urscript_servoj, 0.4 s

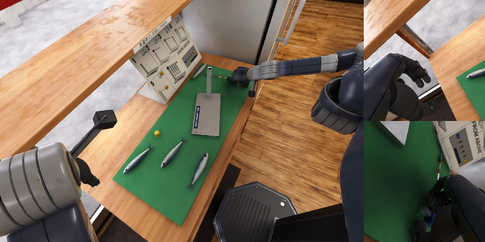R joints 99 86 -108 112 37 -45 28, 416 -475 10, 7 -42 -91, 100 4 5, 20, tips 17 22 106, 17 71 108, 6 43 74, -10 40 66, -21 39 59. L joints 46 101 -47 82 73 -104 31, 535 254 329, 0 0 -100, -100 0 0, 31, tips 15 -24 124, 24 -70 125, 6 -70 125, -10 -40 66, -22 -39 60. Torso joints 468. Base. Camera 262 223 695, 36 -43 -83, -85 -51 -10
servoj([1.7319, 1.5040, -1.8915, 1.9634, 0.6457, -0.7774, 0.4864]) # right
rq_move(201) # right
set_thumb([0.017, 0.022, 0.106]) # right
set_index([0.017, 0.071, 0.108]) # right
set_middle([0.006, 0.043, 0.074]) # right
set_ring([-0.010, 0.040, 0.066]) # right
set_little([-0.021, 0.039, 0.059]) # right
servoj([0.8090, 1.7627, -0.8171, 1.4380, 1.2687, -1.8104, 0.5390]) # left
rq_move(172) # left
set_thumb([0.015, -0.024, 0.124]) # left
set_index([0.024, -0.070, 0.125]) # left
set_middle([0.006, -0.070, 0.125]) # left
set_ring([-0.010, -0.040, 0.066]) # left
set_little([-0.022, -0.039, 0.060]) # left
set_torso([0.468])
set_base([0.000, 0.000, 0.0000])

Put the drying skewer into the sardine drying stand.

rq_move(224) # right
set_thumb([0.018, 0.026, 0.106]) # right
set_index([0.018, 0.062, 0.108]) # right
set_middle([0.006, 0.043, 0.075]) # right
set_little([-0.021, 0.039, 0.058]) # right
set_thumb([0.015, -0.023, 0.124]) # left
set_ring([-0.010, -0.040, 0.067]) # left
set_little([-0.021, -0.039, 0.060]) # left
